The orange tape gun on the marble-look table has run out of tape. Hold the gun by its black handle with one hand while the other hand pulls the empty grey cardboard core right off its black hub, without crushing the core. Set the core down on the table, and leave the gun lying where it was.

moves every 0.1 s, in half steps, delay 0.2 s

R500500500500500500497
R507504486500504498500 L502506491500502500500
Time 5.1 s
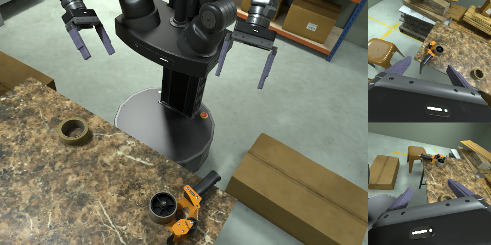C551 R451671457553557437452458423110e436580563 L555646412479573435405500531110e525582526

R516510463501508496500 L503518479499506502497
R528520438502512493496 L506534464499510504500
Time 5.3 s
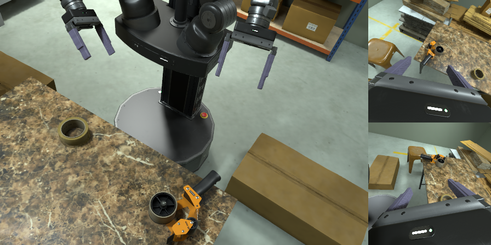C551 R451671456552557436452458423110e436580563 L554646411479573435405500531110e525582526

R536526417502518491497 L509548451497514503497
R537528407503522489500 L509556444497516503500
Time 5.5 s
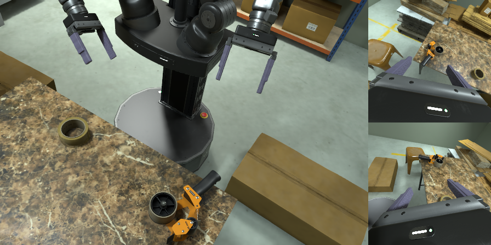C551 R454673451551556435448460424106e436580559 L555649408476572435406499534107e528580524

R539530406503522489500 L506562447497516505497
R539530406502520491500 L505564452497514505500
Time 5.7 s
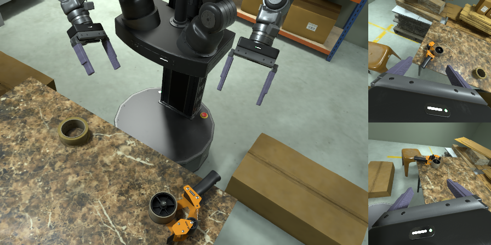C551 R458676441549555432441463428104e437580550 L556655402471572436408498540104e537577518

R539532406502522491500 L503568454497514503497
R538532409502522489500 L500570457497514503500
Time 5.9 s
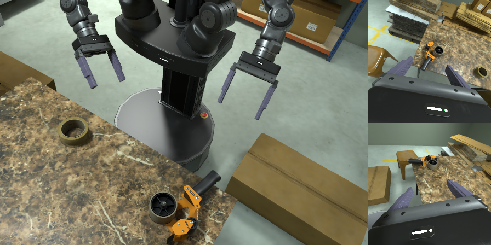C551 R462680431546554430434467432104e438582540 L556662396466571438411496545101e547575510

R538532409502522489500 L497572462497514505497
R538534409502522489500 L496572466495514505500
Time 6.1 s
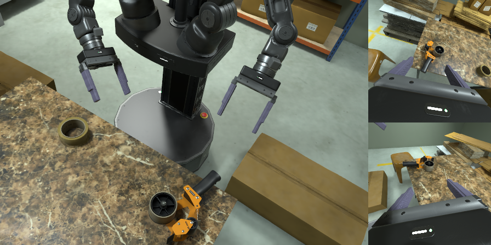C551 R467684420542554427428471437104e439585530 L556670391462570439414496550098e557576501

R538536411502522489500 L492572469495516503497
R536536411502522489500 L489574470497516503500
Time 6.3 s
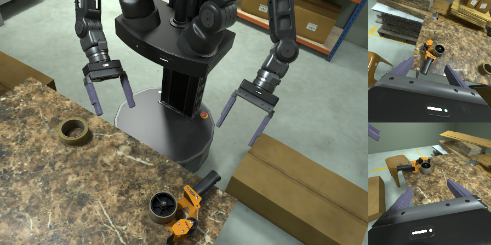C551 R472689407537553424421476444104e444590516 L556680386456568441417494556095e570580489

R536538411502520489500 L486574475497514505497
R536540411502520489500 L481574480497514505500
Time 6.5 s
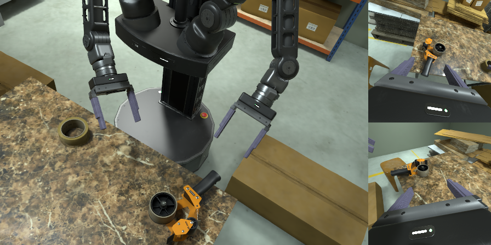C551 R475692400534552422417479449104e446593512 L555687383452567443421494560092e573582485

R534540411502522489500 L477572481497514503497e552560442
R531540416500520492500 L476566485497514503500
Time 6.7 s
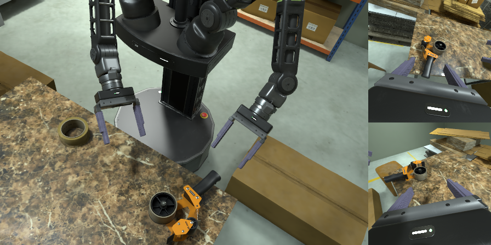C551 R479697390531552420412483455104e451598504 L553695380447565445424493565089e580588477

R529538425501516494500 L479558489497510503497
R524532437499510496500 L478548493499506502500
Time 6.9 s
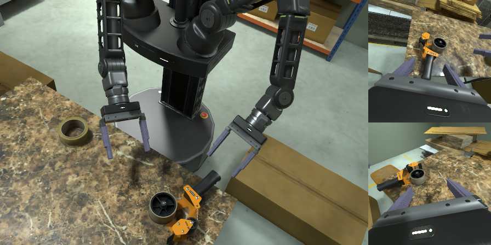C551 R483702380527552419409487462104e457605497 L550704377444564448428493569086e585594470

R519526450 L481538496500502500497
R511516469 L487524499
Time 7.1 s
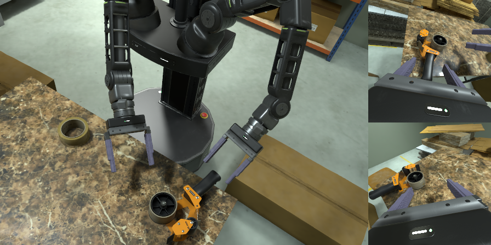C551 R487707372524552418407489466104e463613491 L548710376441563449431493572083e589600465

L494508501500500500497
R500496500
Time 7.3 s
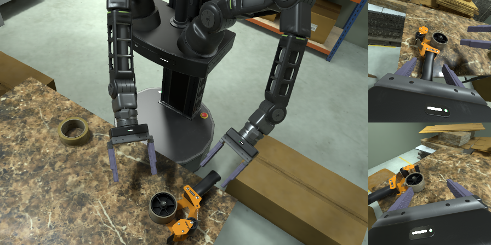C551 R489710367523552417406489467104e465619488 L546714375441563450431493572080e591604463

L500496502500500500497
hold
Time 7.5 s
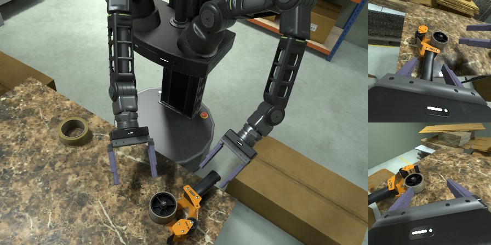C551 R489710366523551417406489467104e465621487 L546715375441563450431493572077e591605462

hold
L499498502
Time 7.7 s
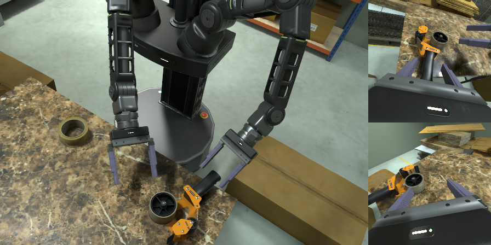C551 R489710366523551417406489467104e465621487 L546715375441563450431493572074e591605462

hold
R499496504 L497496505
hold
R499496502
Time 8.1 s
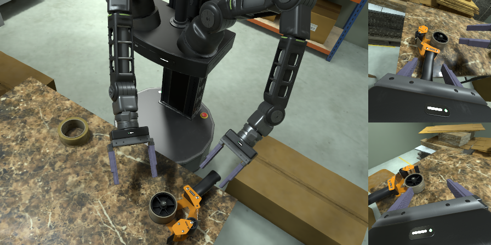C551 R489710366523551417406489467104e465621487 L546715375441563450431493572074e591605462

hold
hold
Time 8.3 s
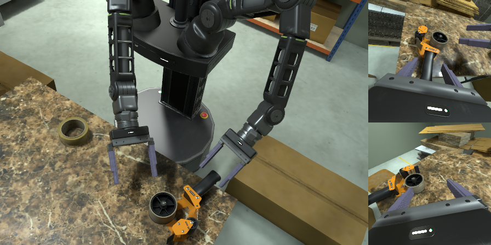C551 R489710366523551417406489467104e465621487 L546715375441563450431493572074e591605462

L488514493
L475532481498500500484
R500498502 L468540477
